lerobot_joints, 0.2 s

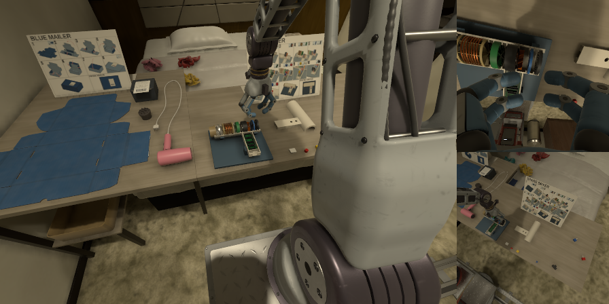R joints 3 30 106 -4 48 77, 808 -44 129, -7 -5 -100, 22 -98 3, 30, tips 18 -23 130, 18 23 130, -18 23 130, -18 -22 130. Torso joints 394. Base. Camera 292 175 559, 62 -12 -78, -20 -98 0
{"j1.pos": 3.4, "j2.pos": 30.1, "j3.pos": 105.7, "j4.pos": -4.2, "j5.pos": 48.1, "j6.pos": 77.1, "grip.pos": 24, "thumb_x.pos": 18.1, "thumb_y.pos": -23.1, "thumb_z.pos": 130.5, "index_x.pos": 18.4, "index_y.pos": 22.8, "index_z.pos": 129.9, "middle_x.pos": -18.4, "middle_y.pos": 22.7, "middle_z.pos": 129.9, "ring_x.pos": -18.4, "ring_y.pos": -22.2, "ring_z.pos": 130.1, "t1.pos": 394.2, "forward.pos": 0.0, "left.pos": 0.0, "turn_left.pos": 0.0}

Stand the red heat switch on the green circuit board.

{"j1.pos": 3.9, "j2.pos": 32.8, "j3.pos": 99.2, "j4.pos": -6.0, "j5.pos": 53.5, "j6.pos": 72.8, "grip.pos": 25, "thumb_x.pos": 18.1, "thumb_y.pos": -24.0, "thumb_z.pos": 130.3, "index_x.pos": 18.4, "index_y.pos": 24.4, "index_z.pos": 130.3, "middle_x.pos": -18.4, "middle_y.pos": 24.3, "middle_z.pos": 130.3, "ring_x.pos": -18.4, "ring_y.pos": -23.7, "ring_z.pos": 130.3, "t1.pos": 394.2, "forward.pos": 0.0, "left.pos": 0.0, "turn_left.pos": 0.0}
